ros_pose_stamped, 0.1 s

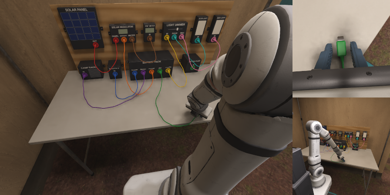R 391 -202 15, 31 -39 -87, -78 -62 0, 35. Base. Head -8 44. Camera 4 139 550, 71 -10 -70, -14 -99 0
pose: {position: {x: 0.3906, y: -0.2018, z: 0.0154}, orientation: {x: 0.870, y: -0.421, z: 0.230, w: 0.112}}
gripper: {position: 0.0346}
base: {forward: 0.0000, left: 0.0000, turn_left: 0.000}
head: {pan: -0.141, tilt: 0.769}

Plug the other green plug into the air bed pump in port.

pose: {position: {x: 0.3906, y: -0.2018, z: 0.0142}, orientation: {x: 0.870, y: -0.421, z: 0.230, w: 0.112}}
gripper: {position: 0.0000}
